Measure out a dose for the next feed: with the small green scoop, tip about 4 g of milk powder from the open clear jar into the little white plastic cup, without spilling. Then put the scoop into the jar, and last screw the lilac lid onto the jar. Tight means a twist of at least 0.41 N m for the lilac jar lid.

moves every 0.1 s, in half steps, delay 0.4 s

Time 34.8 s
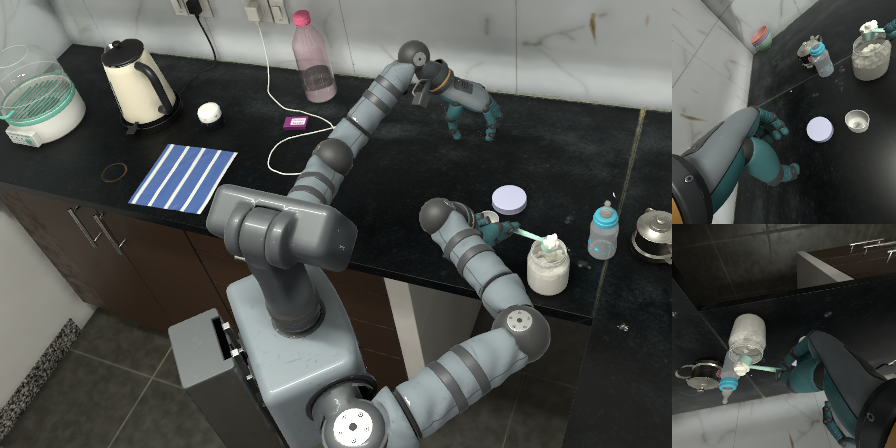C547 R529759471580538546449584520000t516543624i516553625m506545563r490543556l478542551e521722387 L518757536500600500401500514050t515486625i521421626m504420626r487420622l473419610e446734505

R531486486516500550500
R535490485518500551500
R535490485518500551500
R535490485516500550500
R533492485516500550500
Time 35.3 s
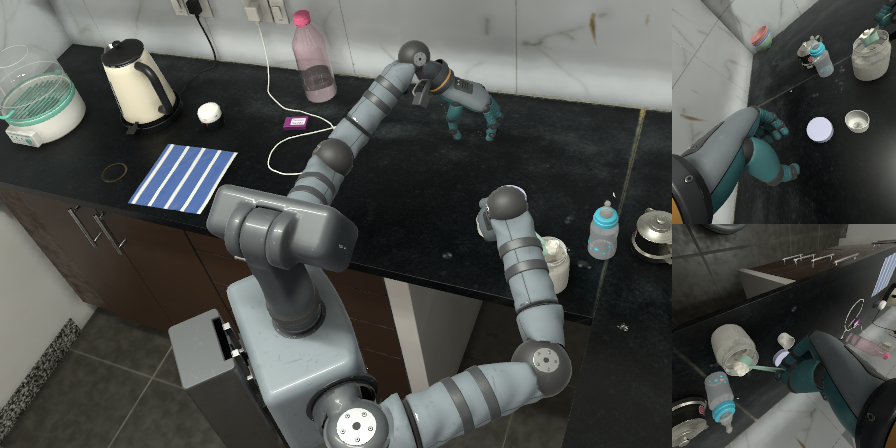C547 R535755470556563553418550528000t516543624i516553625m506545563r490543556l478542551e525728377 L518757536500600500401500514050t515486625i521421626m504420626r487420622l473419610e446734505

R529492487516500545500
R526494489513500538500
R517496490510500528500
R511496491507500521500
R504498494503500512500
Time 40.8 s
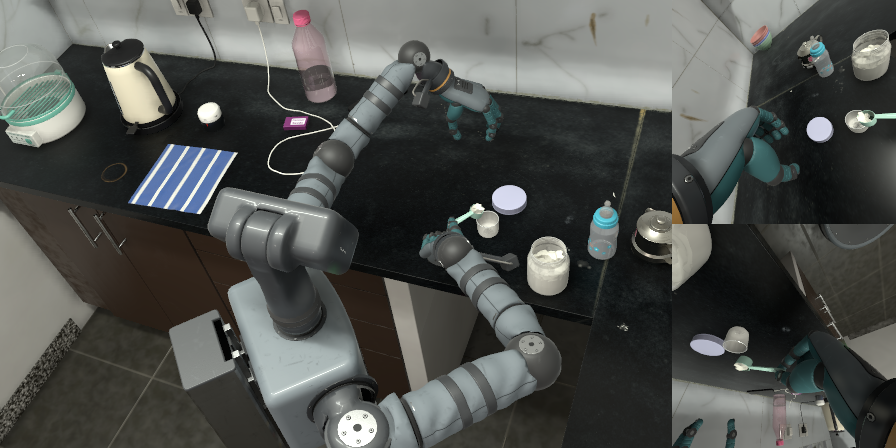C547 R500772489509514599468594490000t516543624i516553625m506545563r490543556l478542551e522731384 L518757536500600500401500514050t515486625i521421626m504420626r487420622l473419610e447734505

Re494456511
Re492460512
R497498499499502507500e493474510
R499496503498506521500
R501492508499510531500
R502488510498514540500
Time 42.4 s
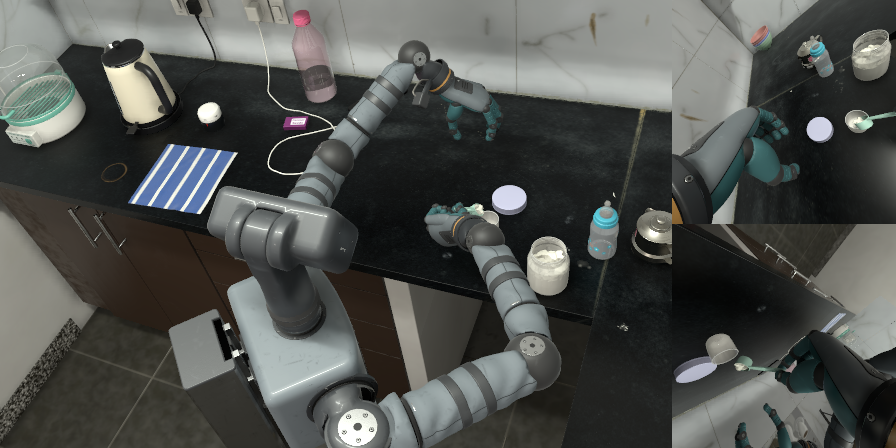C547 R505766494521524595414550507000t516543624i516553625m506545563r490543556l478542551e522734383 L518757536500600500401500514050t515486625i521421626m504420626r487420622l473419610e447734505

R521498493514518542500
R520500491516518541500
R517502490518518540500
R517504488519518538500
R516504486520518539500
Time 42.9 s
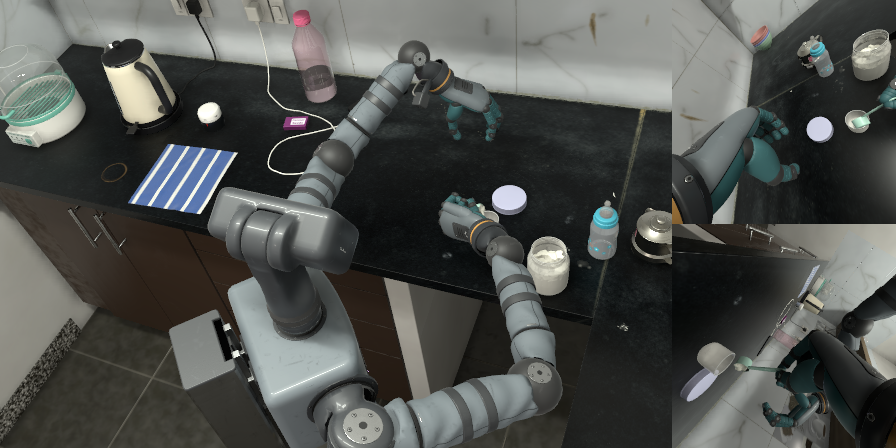C547 R511764494528525593404509527000t515543624i516553625m506545563r490543556l478542551e522746378 L518756536500600500401500514050t515486625i521421626m504420626r487420622l473419610e447734505

R516506486522520539500
R515508485523520538500
R512510484525518537500
R510514483526518534500
R507516482526518534500
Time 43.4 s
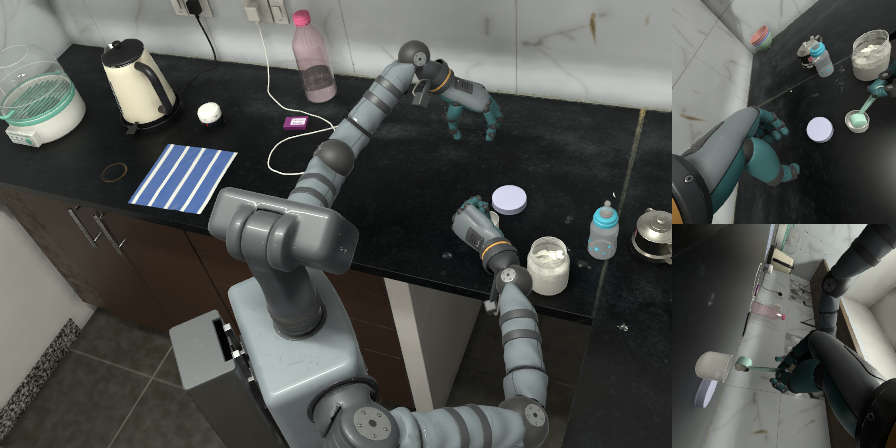C547 R518766491536521591417463542000t515543624i516553625m506545563r490543556l478542551e513766373 L518756536500600500401500514050t515486625i521421626m504420626r487420622l473419610e447734505

R505518482525518532500e415548516
R504518485524518529500e427534517
R503514488521514523500e442522517
R500512489519512518500e457512517
R499508492511508510500e474504511
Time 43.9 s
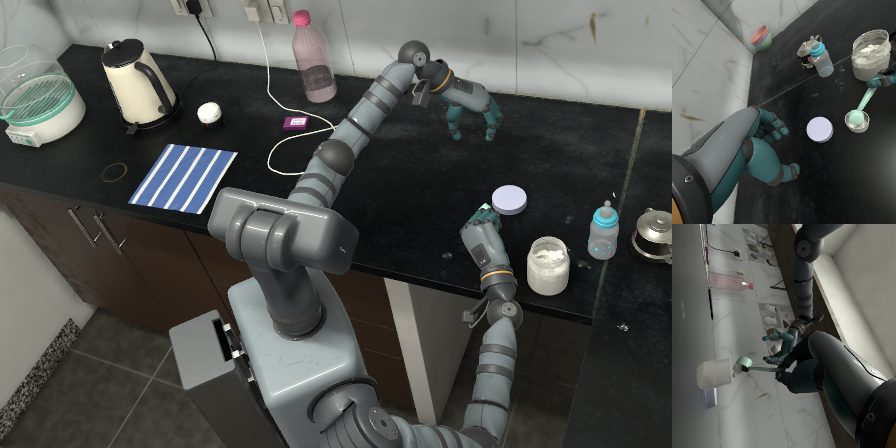C547 R521769488544514588441431541000t515543624i516553625m506545563r490543556l478542551e491784373 L518757536500600500401500514050t515486625i521421626m504420626r487420622l473419610e447734505

hold
hold
hold
hold
hold
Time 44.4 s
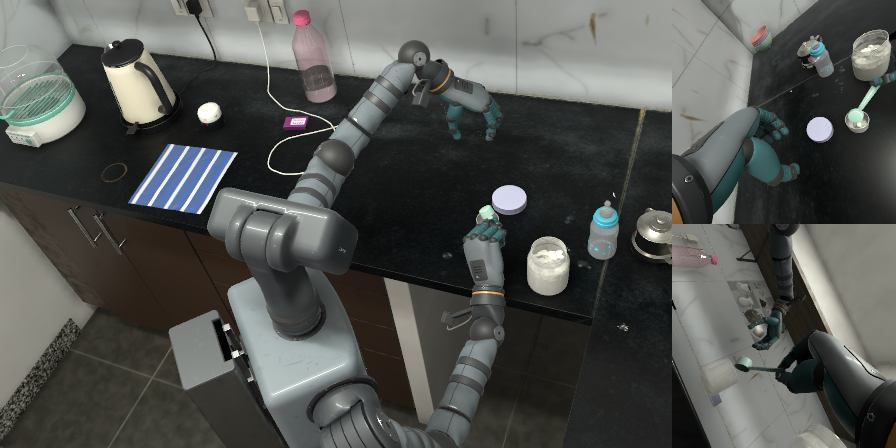C547 R522773485552509585458416535000t515543624i516553625m506545563r490543556l478542551e481788376 L518756536500600500401500514050t515486625i521421626m504420626r487420622l473419610e447734505

R499496498
hold
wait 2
Lt500501500i500498500
R498498496 Lt500508501i500490501m501494500r500509497l500503500
Lt500517501i501484501m501485501r501525485l503521496
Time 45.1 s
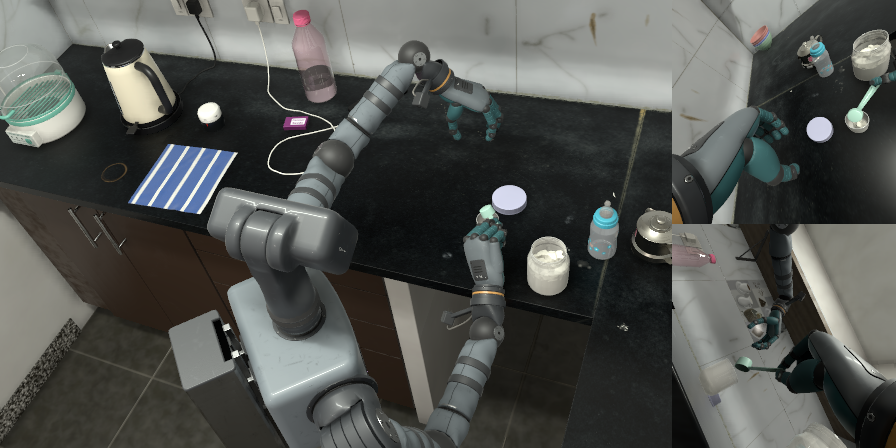C547 R522773485552509585458416535000t515543624i516553625m506545563r490543556l478542551e481788376 L518757536500600500401500514050t515486625i521421626m504420626r487420622l473419610e447734505

Lt500522499i502478499m502478500r502539462l506540477
Lt500519497i502485498m502479499r502529454l506537460
Li501490498r501514461l503521456
Ri507469481 Ll501504472
Rt505529484 Lr501500493l500500491
Lr501500498l501500498
Rt505528484i507470482 Lt500498501i500502501m500501500r500500499l500500498
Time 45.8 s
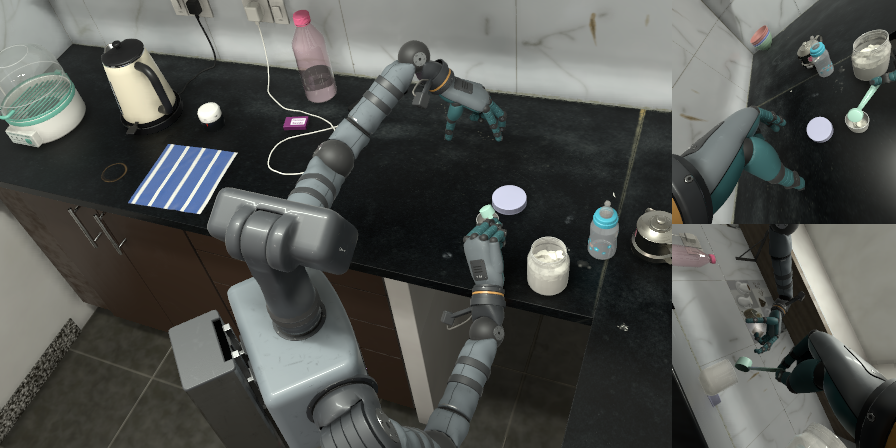C547 R522772485552509585458416535000t515543624i516553625m506545563r490543556l478542551e481788376 L518757536500600500401500514096t515509624i523397625m506397626r489459579l479461580e447734505

R498488501496496495500t506530484i507469482 Lt500491502i500508501m500506500r500500499
R496472506486490484500i507470482 Li500507501
R494456511477484473500e601458481 Li500503500m500506500
R489444516471478465500 Li501498498m500505500
R490440513470476461500 Li501496498
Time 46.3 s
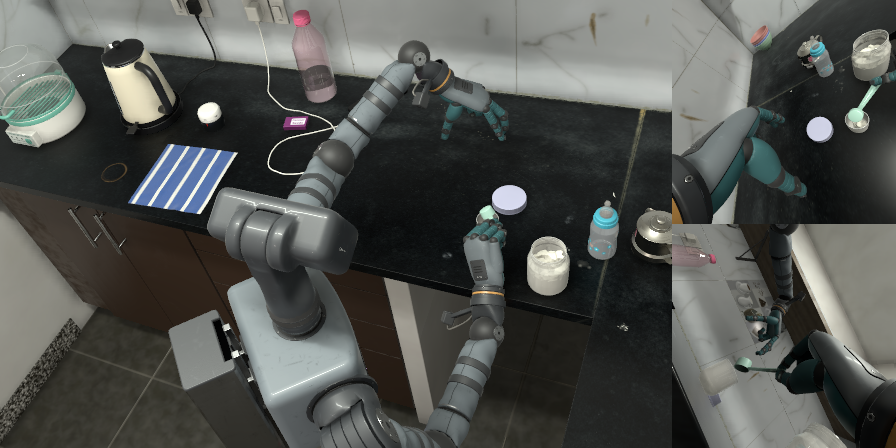C547 R522772485551509585457417535000t515542624i517552625m506545563r490543556l478542551e483787375 L518757536500600500401500514096t515512623i523395625m506394625r490460567l479461561e447734505

R492438508468476462500 Li501496498
R496438502466476467500e601352501 Li500496498
R511438486464480479500e574348498 Li500496498
R524438474462482488500e549354498 Lt500498500i500492498m500502500
R533442466456484495500e527358497 L502502490500498500500t500500499m500500501
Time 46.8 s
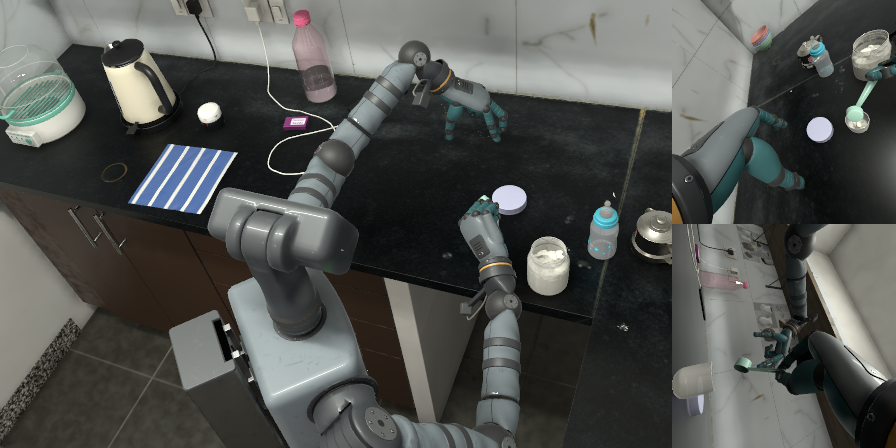C547 R520758490538519591426447542000t515542624i517552625m506545563r490543556l478542551e515764371 L518757536500600500401500514084t515503625i524405627m506403625r490460566l478461560e447734505

R545450458447492499500e508358503 L512510482500492500500i500497498
R554460450441502504500e491370510 L524520474500488500500t500501500i500501499m500499500
R556476449440512507500 L533530466502484499500i500503499
R555490451444518507500 L539536461502480499500i500502500
R549502457453520508500 L539538461499480498500
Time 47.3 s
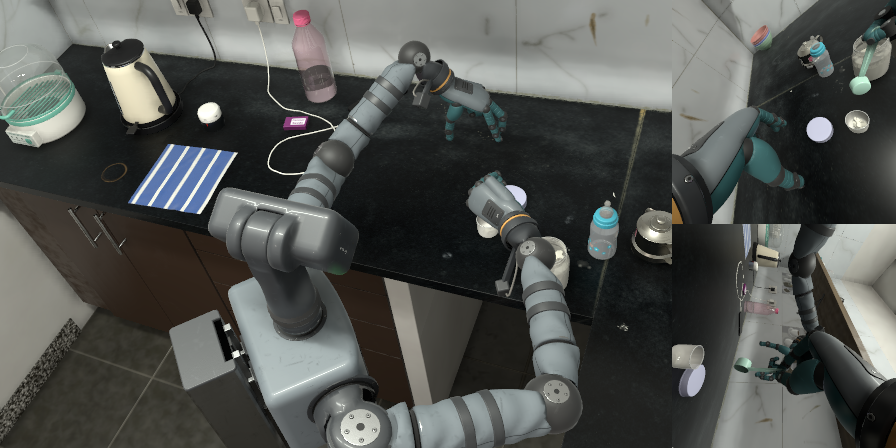C547 R527744483528551581415475545000t515542624i517552625m506545563r490543556l478542551e527723369 L519758534500600500401500512087t515503624i524399626m506403626r490460566l478461560e446735505

R537514464463518505500 L538542461499482498500
R525522473475514502500 L531546467500484500500
R514520483485510500500 L522550475500488500500
R504510489 L511550484500494500500
L503542492
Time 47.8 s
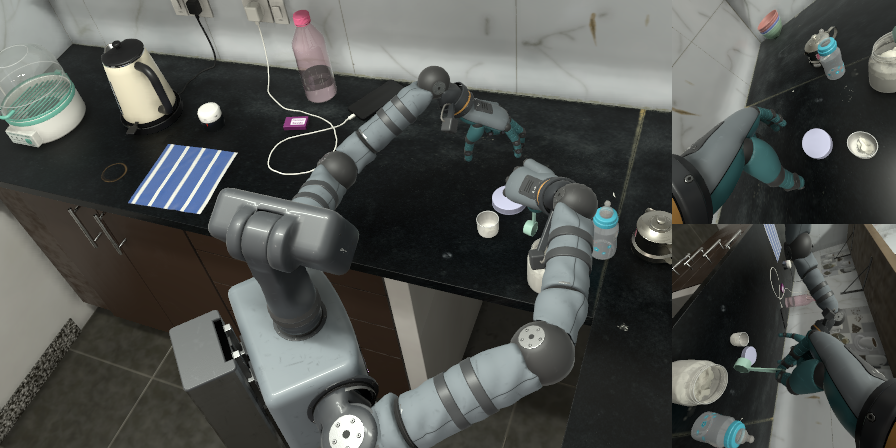C547 R541743471532583546423494564000t515542624i517552625m506545563r490543556l478542551e522704374 L529767526500600500400500496085t515503625i523403626m506403625r490460566l478461560e448743503

R497498497500500500500 L498532496
L498520496502500499500
hold
hold
hold
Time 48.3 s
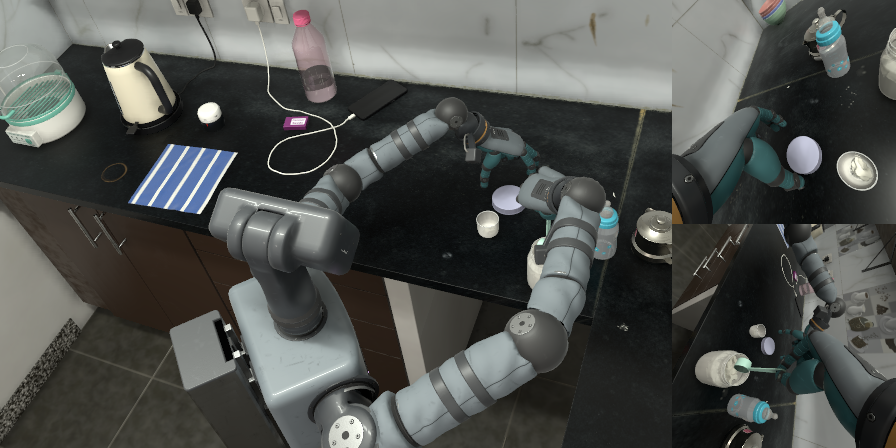C547 R544747467534587536427500568000t515542624i517552625m506545563r490543556l478542551e521703376 L533780522500600500401500488085t515503625i523403626m506403625r490460566l478461560e448749501

L497498497
hold
R498502495
hold
hold
hold
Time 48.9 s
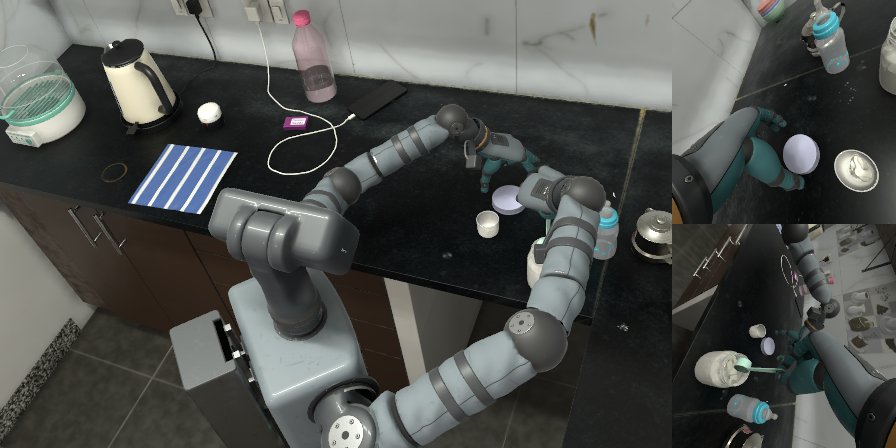C547 R544747468533587536427500568000t515542624i517552625m506545563r490543556l478542551e521703376 L533782522500600501401500488085t515503625i523403626m506403625r490460566l478461560e447749501

R497500497
Re507524506
Re511536506
Re511538504
Re508536508
Re506536508
Re505538511
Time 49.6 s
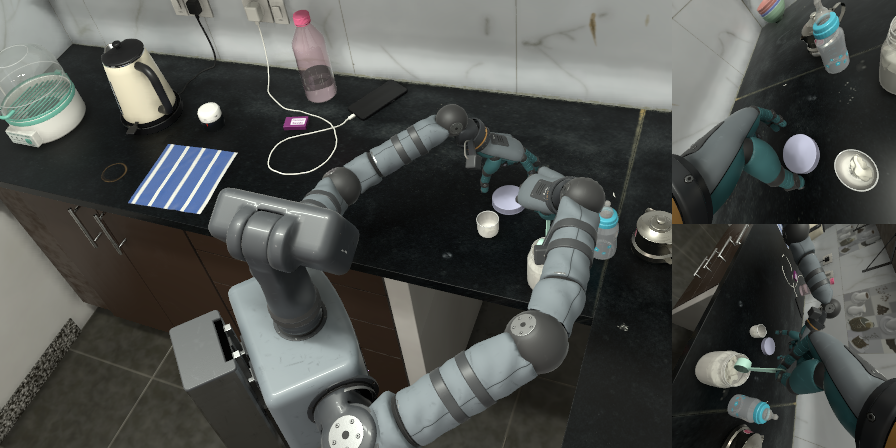C547 R544747468533587536427500568000t515542624i517552625m506545563r490543556l478542551e523707375 L533782522500600500401500488085t515503625i523403626m506403625r490460566l478461560e447749501

Re502538510
Re500536515
Re498532516
R494500496500494496500e498526514 L498484496
R489498496502486490500 L498462496
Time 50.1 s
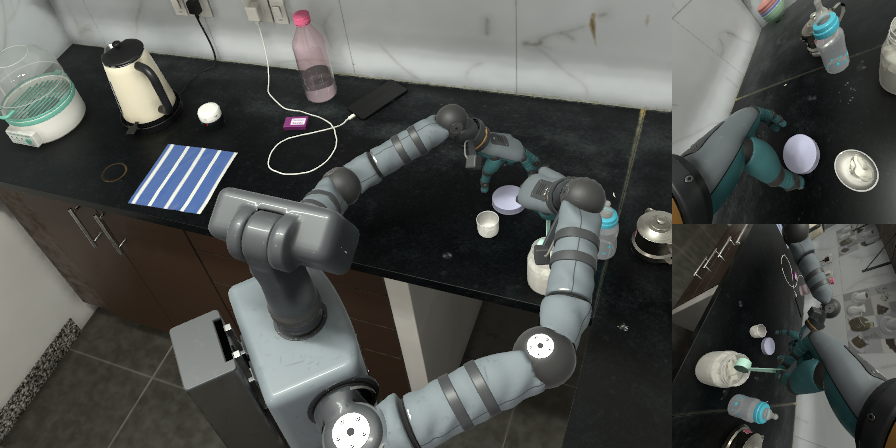C547 R544747467533587536427500568000t515542624i517552625m506545563r490543556l478542551e525717376 L533782522500600500401500488085t515503625i523403626m506403625r490460566l478461560e447749501

R484498498506478484500 L499440494
R479498498506470480500 L500420491501498502500
R478498499507466475500 L504412485502492504500
R478496499508464474500 L508412479505486506500
R483506497507468482500 L514412472506482508500
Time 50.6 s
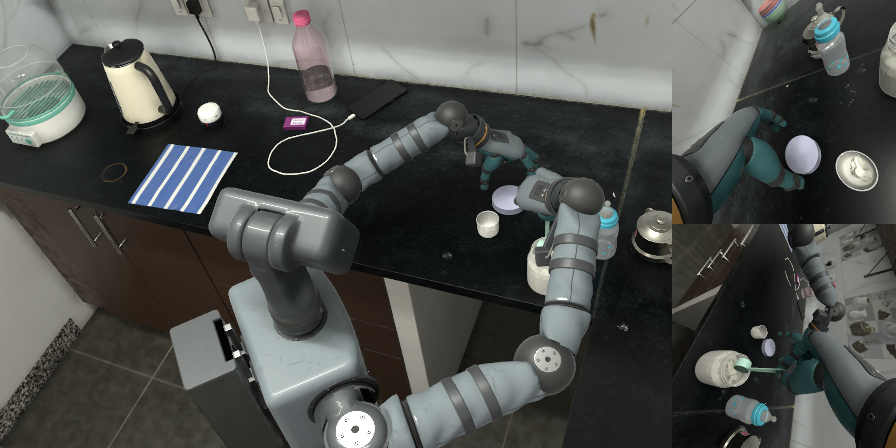C547 R543747468535585540422503563000t515542624i517552625m506545563r490543556l478542551e525722376 L533777522500600501401500488085t515503625i523403626m506403625r490460566l478461560e449746502

R489520496509474491500 L518414466505480511500
R498536496509484505500 L517416464506478513500
R506548493507494516500 L516416462506476513500
R508550492506500519500 L515422465505478511500
R506548493506500515500 L513432470507482510500
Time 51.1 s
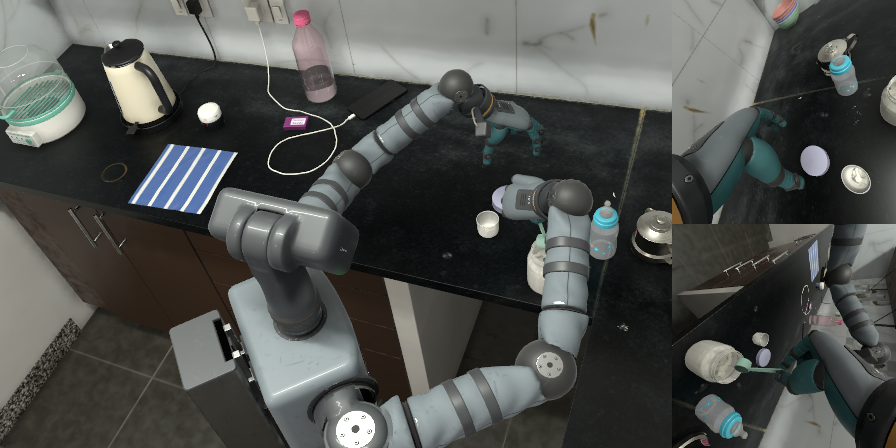C547 R538748469536574556409517537000t515542624i517552625m506545563r490543556l478542551e526726375 L536753517494600503403495477085t515503625i523403626m506403625r490460566l478461560e460734499

R502544495505500511500 L509448476506486508500
R503536497503500507500 L507462482504490505500
R501524497499500498500 L503478488502494504500
R497510497496500486500 L499490494
R497502497492500477500t507531485i507469482
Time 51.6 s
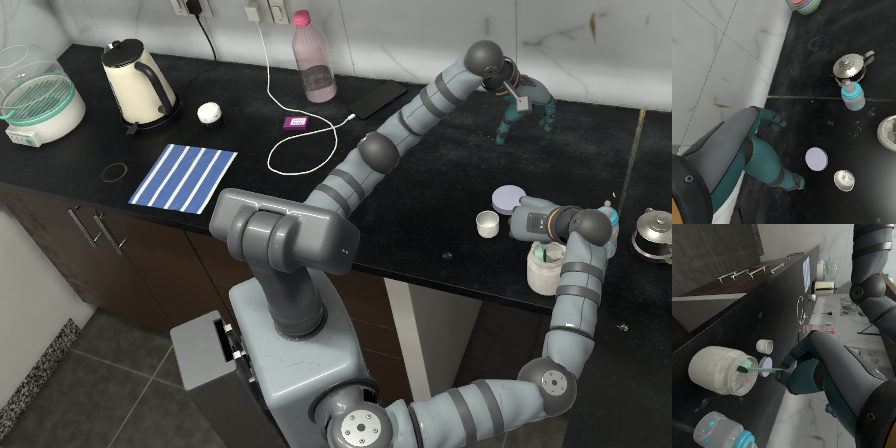C547 R540761468524574563406502533000t515542624i517552625m506545563r490543556l478542551e525736375 L540732508482598506411486457085t515503625i523403626m506403625r490460566l478461560e473717489

R498502496490500474500
R497502497491502471500
R494502496491500471500
R492502497491500471500
R493502499491500471500
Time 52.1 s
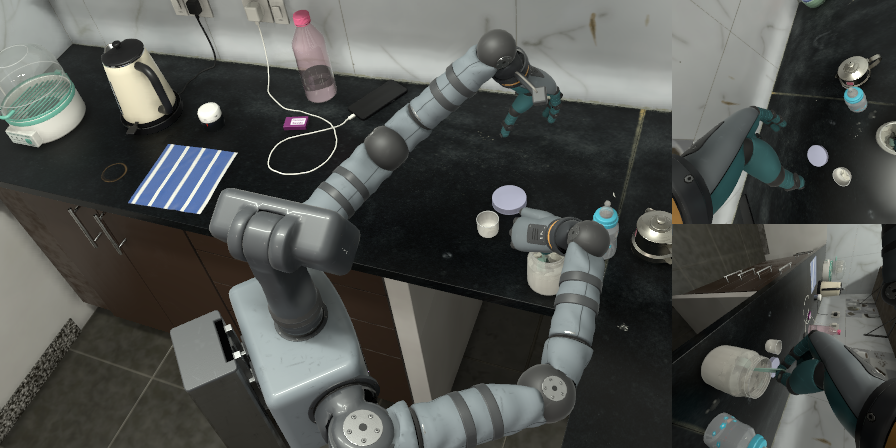C547 R540766468531573561406513532000t515542624i517552625m506545563r490543556l478542551e525735374 L541728507479598506413485454085t515503625i523403626m506403625r490460566l478461560e475714486

R491502500490500474500
R487502501490500474500
R485504500491500471500
R483504501491500471500
R481504502491500471500
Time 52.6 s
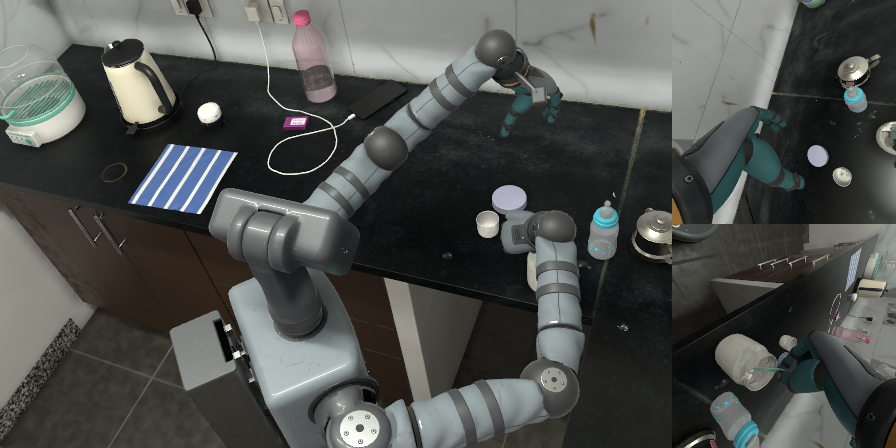C547 R540766468551567554414541530000t515542624i516553625m506545563r490543556l478542551e526730374 L541728507480598506413485454085t515503625i523403626m506403625r490460566l478461560e475714486

R481504502490500472500
R481504502490500472500e491496524
R481502502491500471500e490504526
R479502503492500473500e488494527
R479498503492500473500
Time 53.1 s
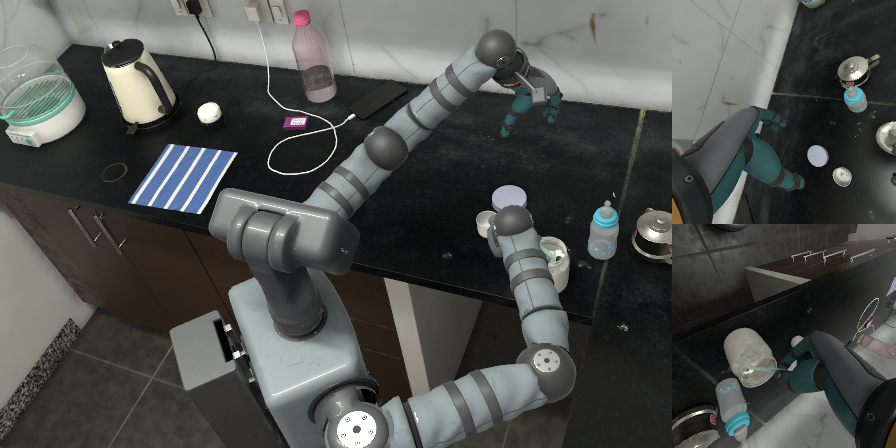C547 R537767469568555549429565526000t515542624i516553625m506545563r490543556l478542551e525725378 L541728507480598506413485454085t515503625i523403626m506403625r490460566l478461560e475714486

R480492504490500472500
R477486503490500472500e479488538
R479484503492500473500e482500532
R481482502492500477500e484502527
R485482500495500483500e487502521
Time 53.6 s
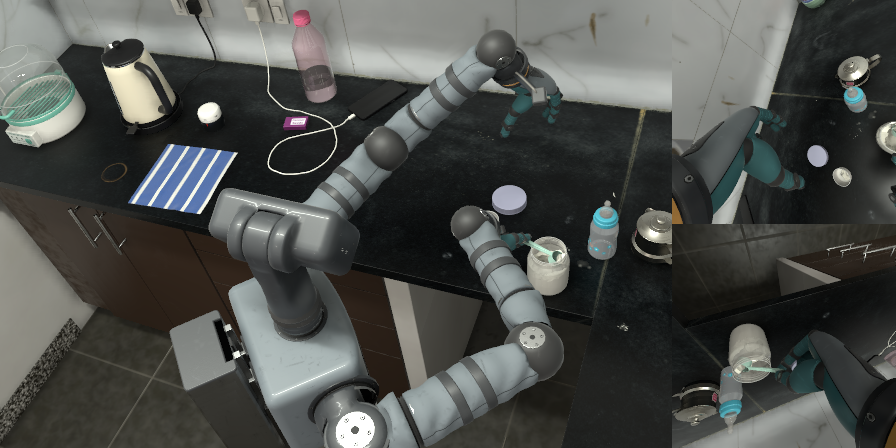C547 R532767471581538545449584519000t515542624i516553625m506545563r490543556l478542551e521722386 L541728507480598506413485454085t515503625i523403626m506403625r490460566l478461560e475714486

R489484500496500486500e487504521
R493490499498502490500e493504510
Re496504506
hold
hold
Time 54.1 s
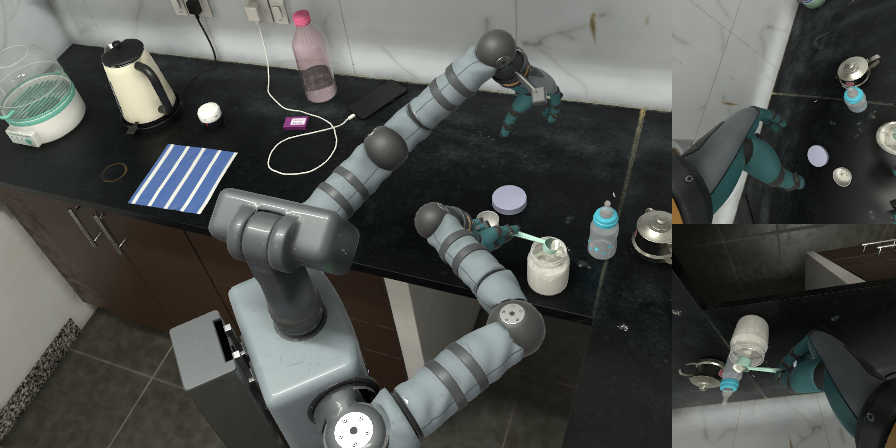C547 R528762472587523543469594513000t515542624i516553625m506545563r490543556l478542551e517721393 L541728507480598506413485454085t515503625i523403626m506403625r490460566l478461560e475714486

hold
hold
hold
R489492500500492500500
R480484504502484499500
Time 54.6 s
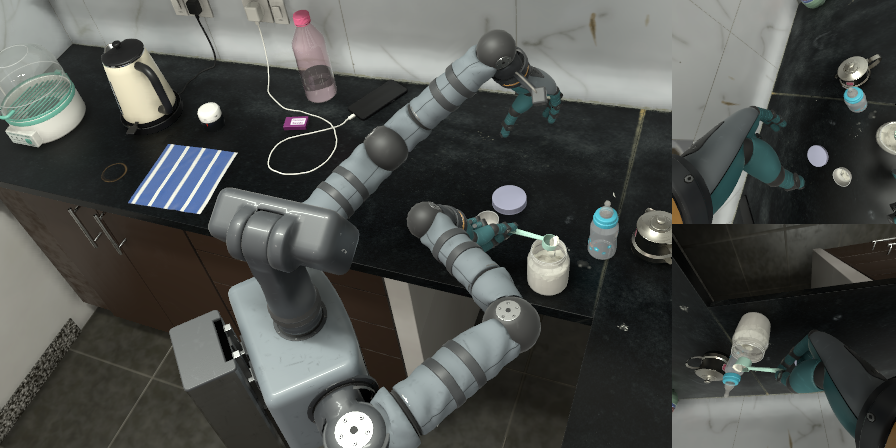C547 R527761472589521542472595512000t515542624i516553625m506545563r490543556l478542551e516721394 L541728507480598506413485454085t515503625i523403626m506403625r490460566l478461560e475714486

R466482508504472500500
R457486512506462499500
R456494515506460499500
R461504515505460502500
R463510514505458502500
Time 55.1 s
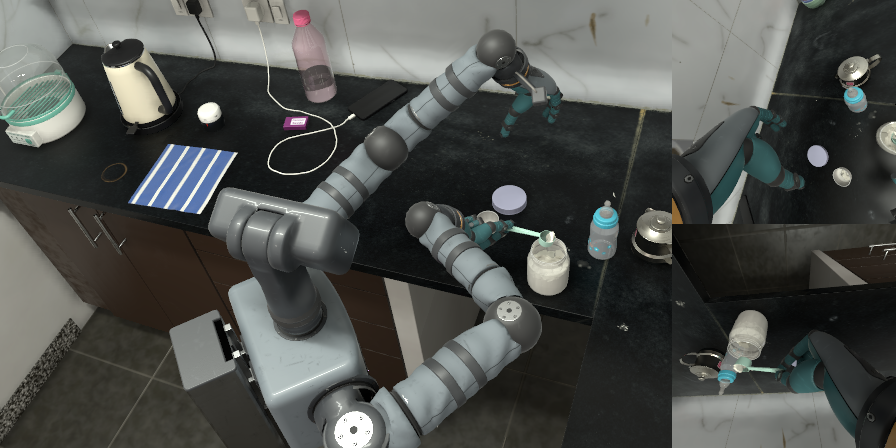C547 R524759474584520550471595510000t515542624i516553625m506545563r490543556l478542551e518721392 L541728507480598506413485454085t515503625i523403626m506403625r490460566l478461560e475714486

R464514514505458502500
R467516515503460501500
R468520516503458503500
R471524519503458503500e506518489
R473530518503460503500e505514491
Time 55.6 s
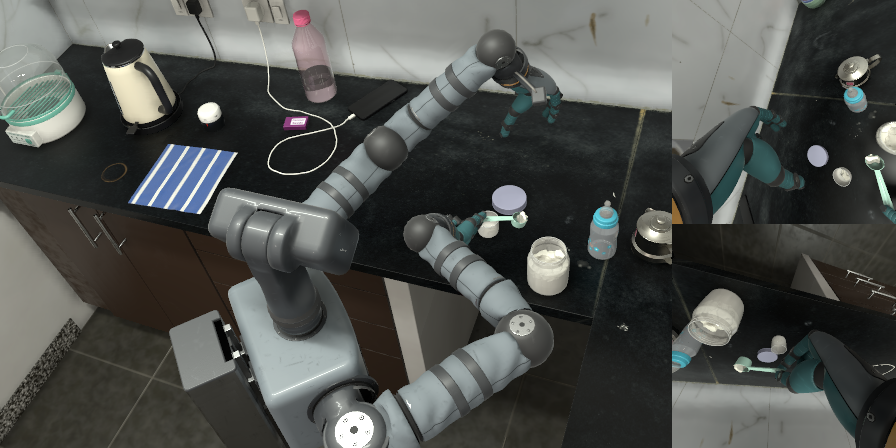C547 R512759480559517579467594503000t515542624i516553625m506545563r490543556l478542551e521724386 L541728507480598506413485454085t515503625i523403626m506403625r490460566l478461560e475714486

R479536516503464503500 Le497496499
R482536514503470503500
R485530511503478503500
R490524507502486504500
R496512502501492502500
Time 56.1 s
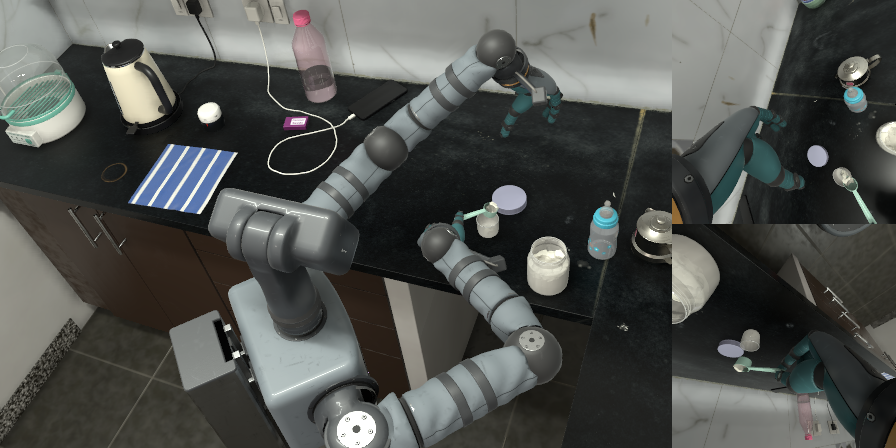C547 R503767486524516596466594493000t515542624i516553625m506545563r490543556l478542551e522729384 L541728507480598506413485454085t515503625i523403626m506403625r490460566l478461560e475713486

hold
hold
hold
hold
hold
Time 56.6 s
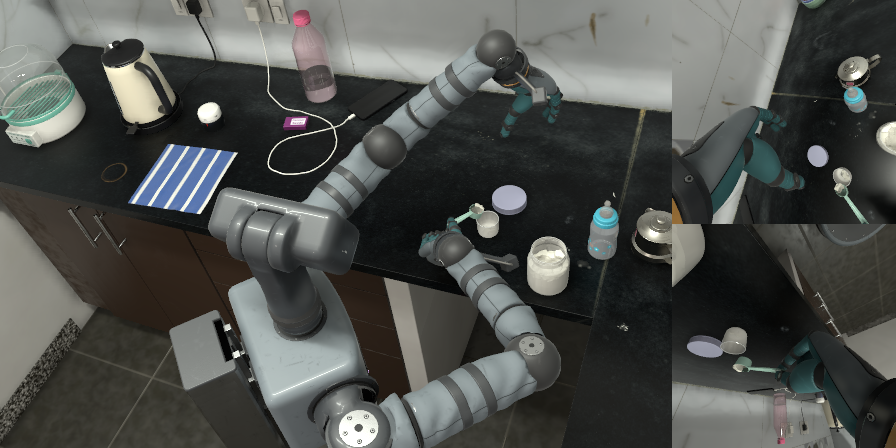C547 R500773489508514599465593490000t515542624i516553625m506545563r490543556l478542551e522732384 L541728507480598506413485454085t515503625i523403626m506403625r490460566l478461560e474713487

Re499492503
R497498497e499466507
Re494446511
Re491442515
Re486440517
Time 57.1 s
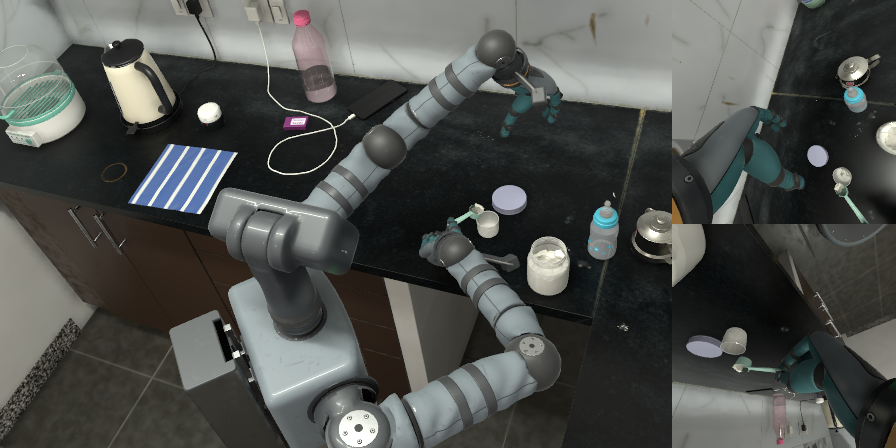C547 R500773489508514599465593490000t515542624i516553625m506545563r490543556l478542551e522731384 L541728507480598506413485454085t515503625i523403626m506403625r490460566l478461560e474713487

Re482444519
Re479448518
R497498499499504507500e476452519
R496496502497508517500
R498492505497514528500
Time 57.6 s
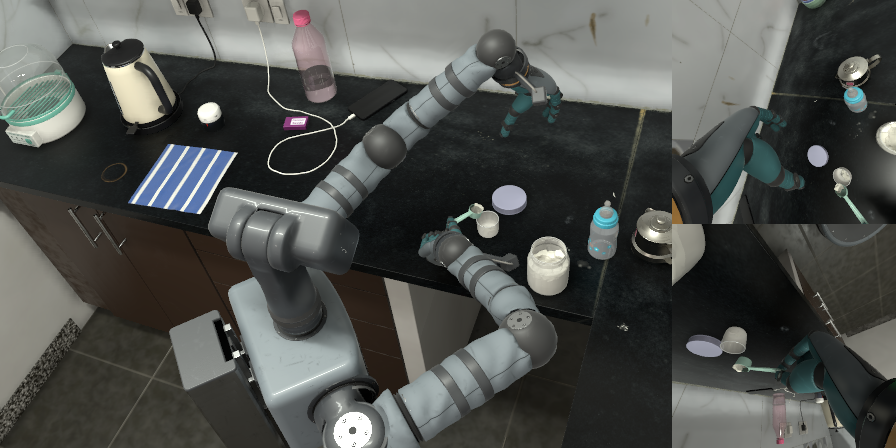C547 R500773489508514599465593490000t515542624i516553625m506545563r490543556l478542551e519715388 L541728507480598506413485454085t515503625i523403626m506403625r490460566l478461560e474713487

R500488509497518537500
R502484510497518543500
R506480508500518544500
R510478507502518543500
R510480507504518544500
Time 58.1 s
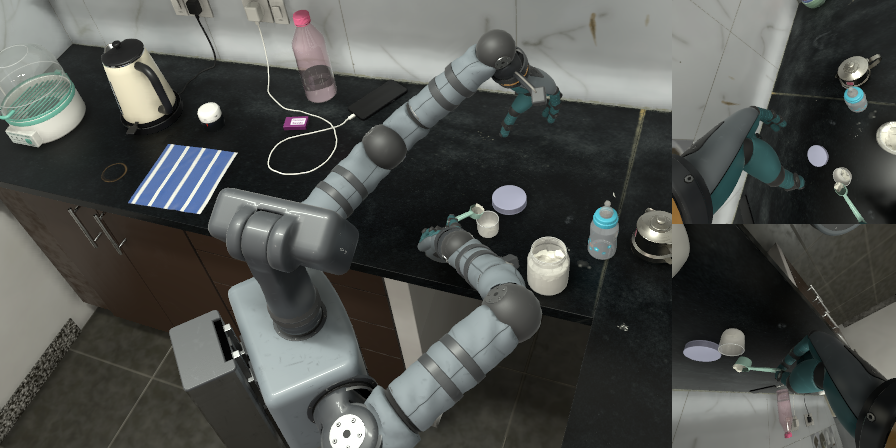C547 R500772491514518597449586491000t515542624i516553625m506545563r490543556l478542551e518712390 L541728507480598506413485454085t515503625i523403626m506403625r490460566l478461560e474713487

R513482505504520544500
R517484503506518543500
R518488501508518542500
R519492498510518542500
R519492498512518543500
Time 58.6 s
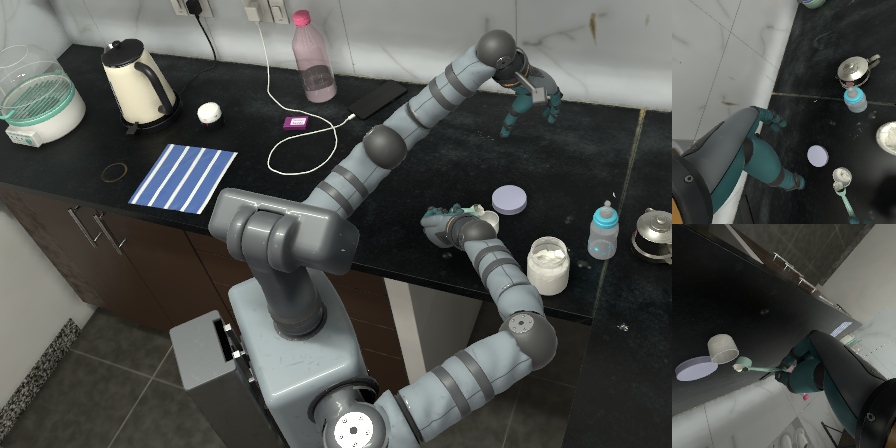C547 R504766494522526594416553505000t515542624i516553625m506545563r490543556l478542551e521725385 L541728507480598506413485454085t515503625i523403626m506403625r490460566l478461560e474713487

R520496496512518543500
R521498493514520542500
R520500491515520539500
R519502489517518538500
R517502490520518539500
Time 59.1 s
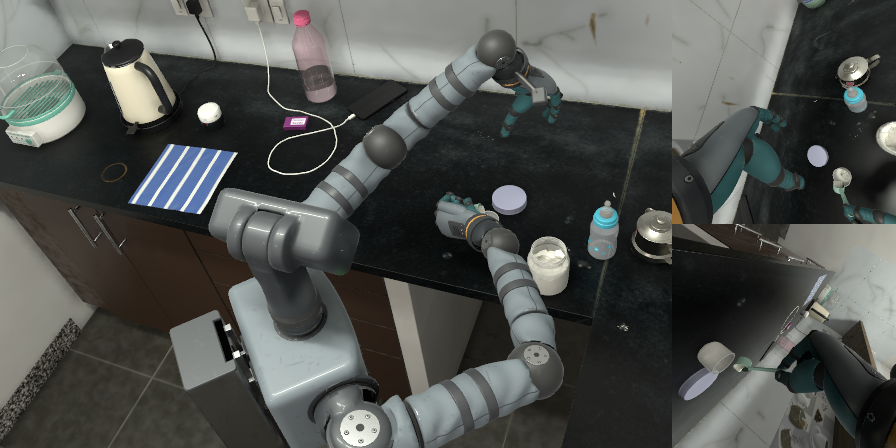C547 R510764495527528592404517523000t515542624i516553625m506545563r490543556l478542551e523739380 L541728507480598506413485454085t515503625i523403626m506403625r490460566l478461560e474713487

R518504487520518539500
R517506484522518539500
R514508483523518538500
R512510484524518535500
R511512484524520535500
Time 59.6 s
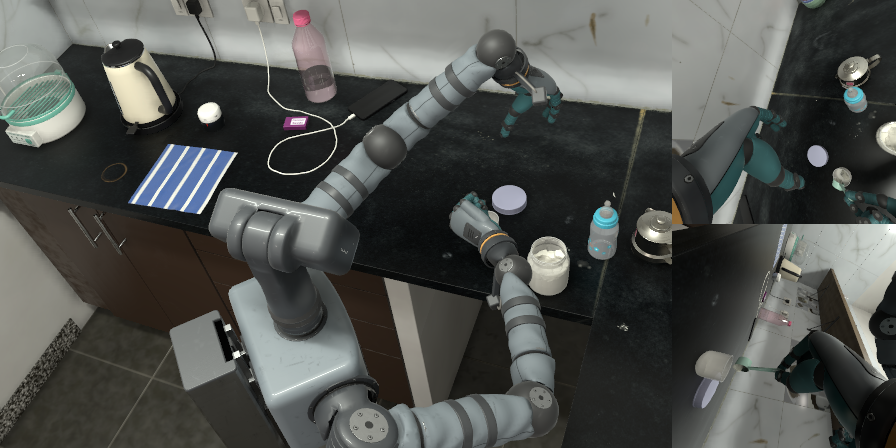C547 R516765493533525591411475539000t515542624i516553625m506545563r490543556l478542551e518758374 L541728507480598506413485454085t515503625i523403626m506403625r490460566l478461560e474713487

R510516483526520534500
R507518482527518532500
R505518482524516529500e421542515
R502516486521514523500e441524515
R501512488519512518500e456514513
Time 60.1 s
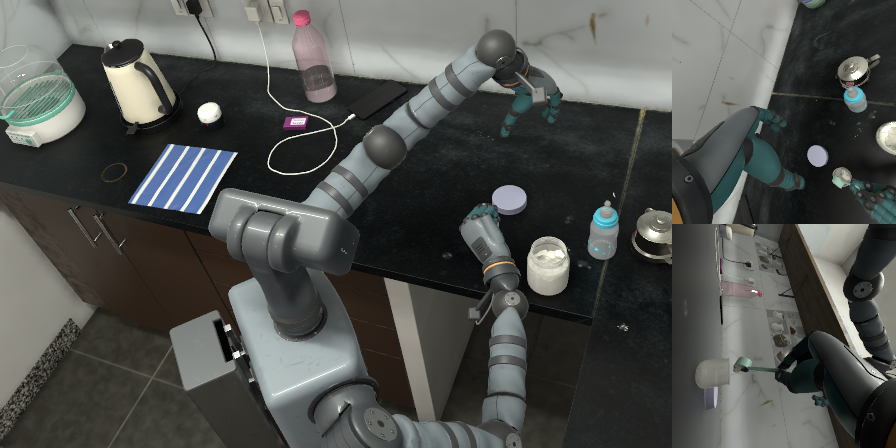C547 R521768489541519589435437543000t515542624i516553625m506545563r490543556l478542551e499780372 L541728507480598506413485454085t515503625i523403626m506403625r490460566l478461560e474713487

R500508491512508512500e472508510
hold
hold
R497498497500500500500
hold
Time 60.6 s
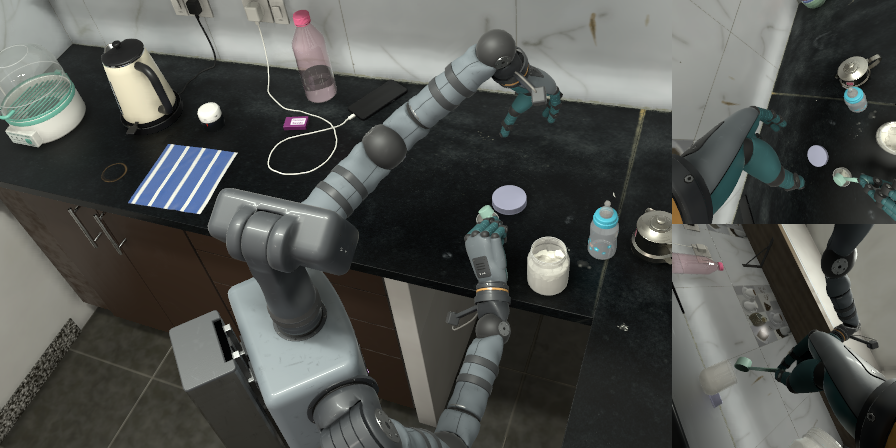C547 R523772485549511586457417535000t515542624i516553625m506545563r490543556l478542551e483787375 L541728507480598506413485454085t515503625i523403626m506403625r490460566l478461560e474713487

hold
R497482503491496491500
R494464511482490479500e577470486
R491450515473484468500
R487444515468482462500
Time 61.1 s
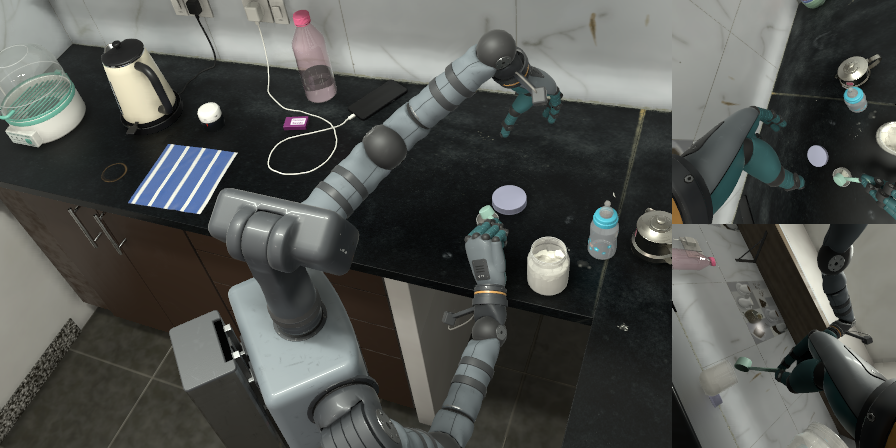C547 R523772485550511586459416535000t515542624i516553625m506545563r490543556l478542551e483787375 L541728507480598506413485454085t515503625i523403626m506403625r490460566l478461560e474713487

R488442512468480462500
R490442507469478464500
R501444497466480473500e588344500 L494508501499502498500
R515448485463482486500e561344499 L491520509498506495500
R523450477462484493500e537350499 L489528514498510495500
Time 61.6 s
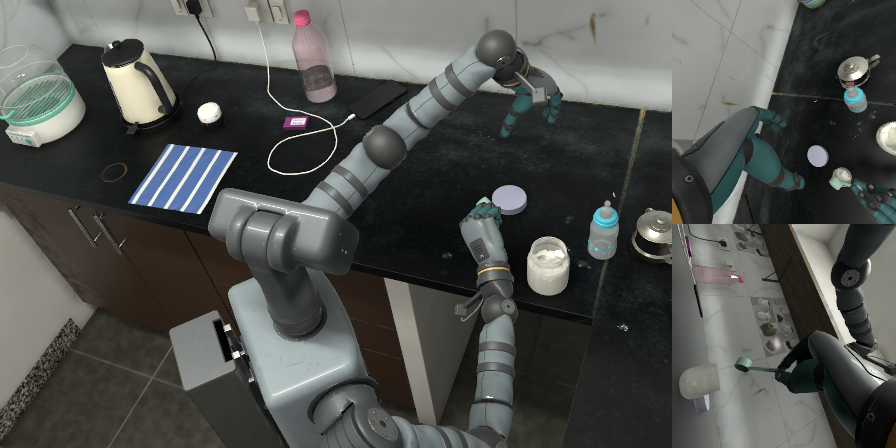C547 R520761490543518589434439544000t515542624i516553625m506545563r490543556l478542551e512768371 L541728507480598506413485454085t515503625i523403626m506403625r490460566l478461560e474713487

R532452468456488500500e514354498 L484544523497516493500
R544454456449494503500e497360503 L480562533495522489500
R552462450443500505500e482378513 L477572541494524485500
R557472446442508506500e473404523 L477576541492526486500
R558486448446514506500e472436530 L478580538492524488500
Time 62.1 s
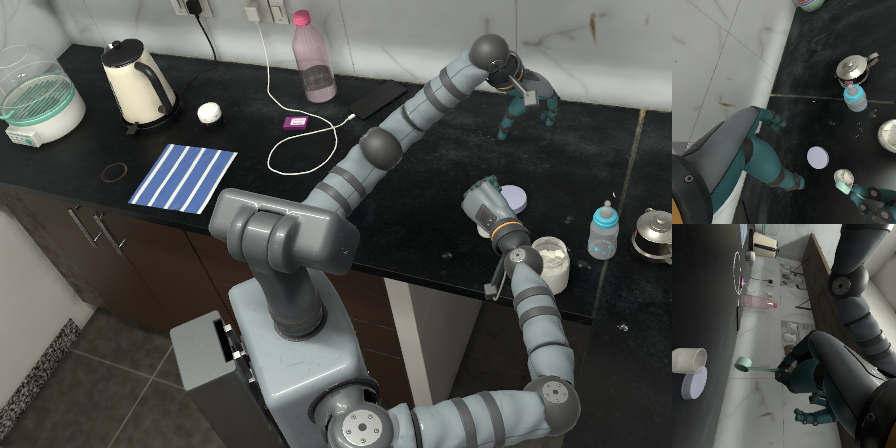C547 R523749487532542585418468547000t515542624i516553625m506545563r490543556l478542551e527726370 L540733510484598506409487460085t515503625i523403626m506403625r490460566l478461560e469721493

R551502453455516507500e476464535 L481582530494520487500
R539514461466514506500 L487586519496516491500
R527520473477512503500 L491590504
R514518483487506499500 L495584494499502498500
L497574488
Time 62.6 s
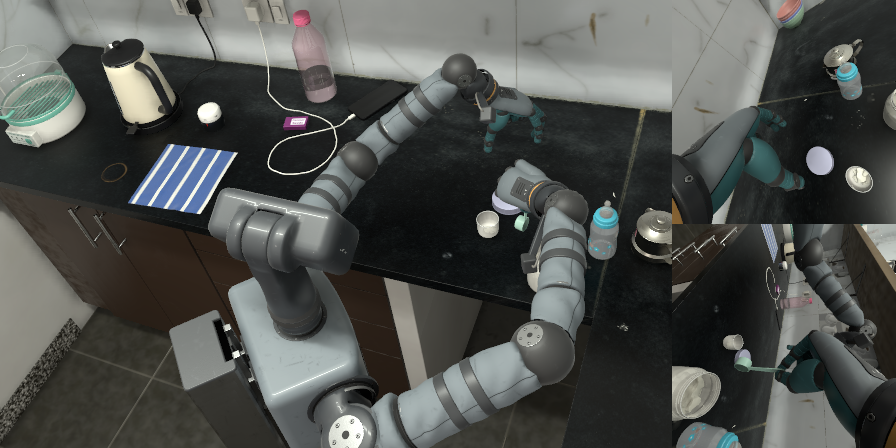C547 R539744473532580551422492562000t515542624i516553625m506545563r490543556l478542551e521702374 L535754521497600502402497482085t515503625i523403626m506403625r490460566l478461560e454737502

L496556491
R497498497500502500500 L497542493
R497500497 L498524495
R497500497 L498508495
hold
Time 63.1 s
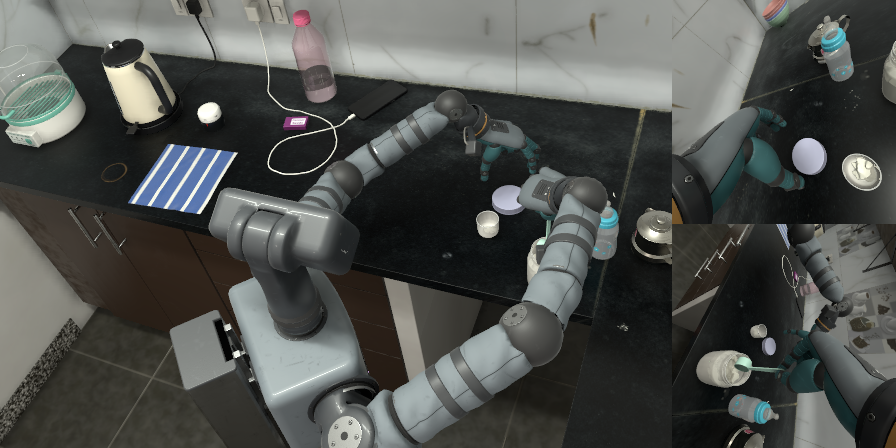C547 R544748467533588535427500568000t515542624i516553625m506545563r490543556l478542551e520701377 L533779522500600500401500488085t515503625i523403626m506403625r490460566l478461560e448748501

hold
R499508503 L498502496
R501516508499498503500 L498506496
R502526510497498503500 L498512496
R502534510497500503500 L499516498
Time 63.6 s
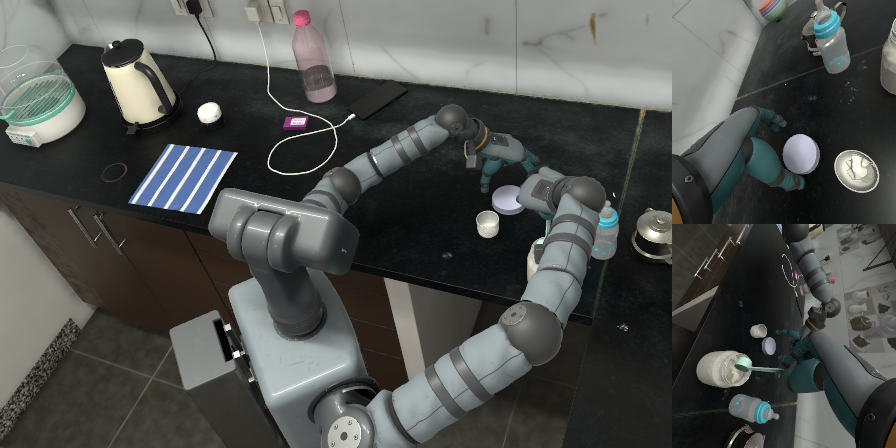C547 R544748467533588535427500569000t515542624i516553625m506545563r490543556l478542551e520701377 L533782522500600500401500487085t515503625i523403626m506403625r490460566l478461560e447749501

R502540504 L498516496
R498540496 L498516496
R497538493 L498516496
R496540491 L498516496
R495540489 L497516497
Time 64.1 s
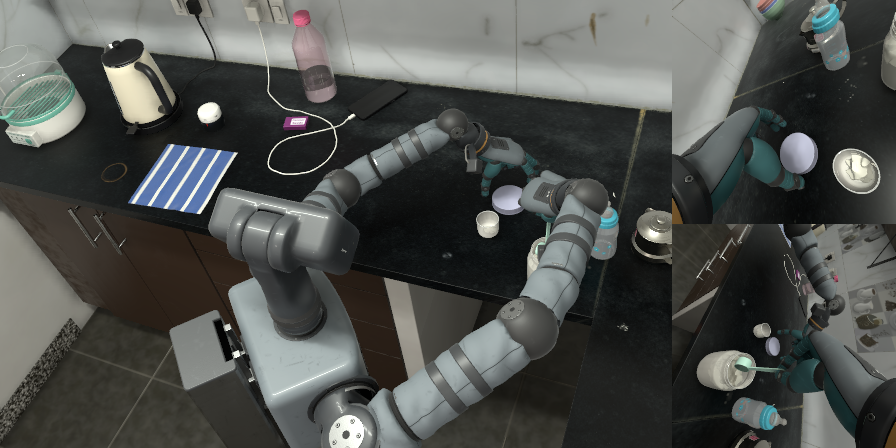C547 R545756471530589533427500568000t515542624i516553625m506545563r490543556l478542551e520707382 L533786522500600500401500487085t515503625i523403626m506403625r490460566l478461560e447751501

R494540487 L497516497
R494534487 L498514496
R495528489 L498512496
R495522489 L498508496
R496516491 L499504498
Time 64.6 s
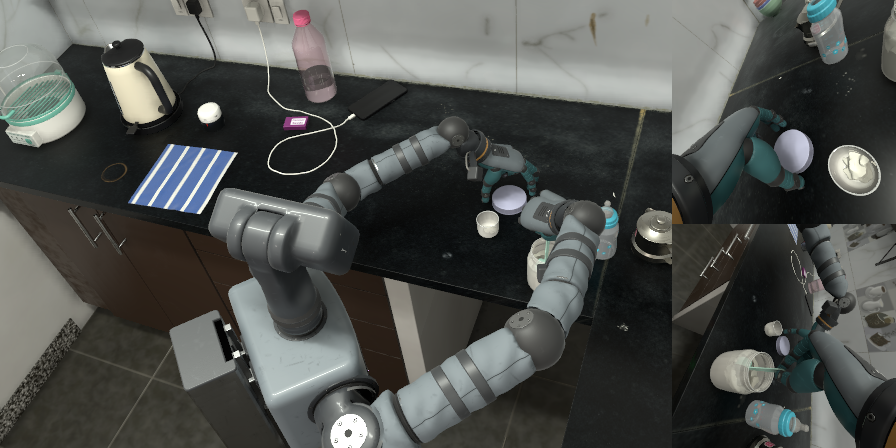C547 R545767469531589533427500568000t515542624i516553625m506545563r490543556l478542551e522712380 L533791522500600500401500487085t515503625i523403626m506403625r490460566l478461560e447753500

hold
hold
hold
Rt505526488i505474487 Lt500499500i500501500m500502500
Rt502510496i502490496 Lt500496500i500504500m500505500
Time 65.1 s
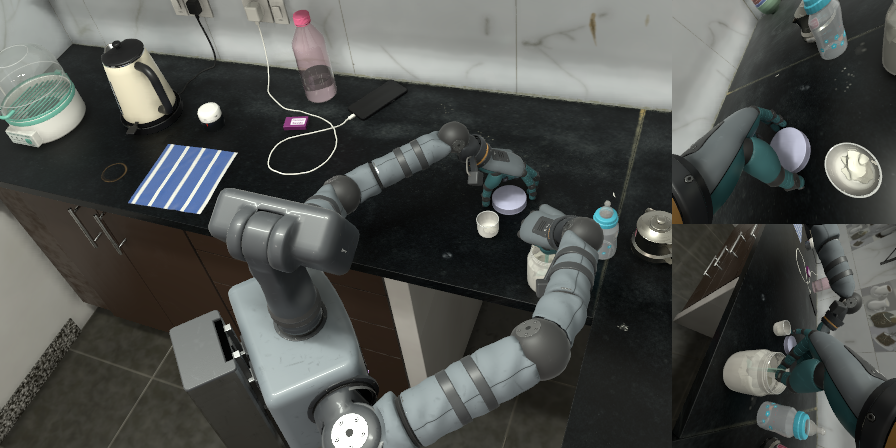C547 R544772467531589534427500568000t515542624i516553625m506545563r490543556l478542551e523714378 L533793522500600500401500487085t515503625i523403626m506403625r490460566l478461560e447754500

Rt500499500i500501500 Lm500505500
Lt500496500i500504500m500505500
Rt500498500i499501500 Lt500496500i500503500m500505500
Rt501498500i500502500 Li500504500m500505500
Rt501494500i500505500m500500501r500500501l500500501 Lt500497500m500505500
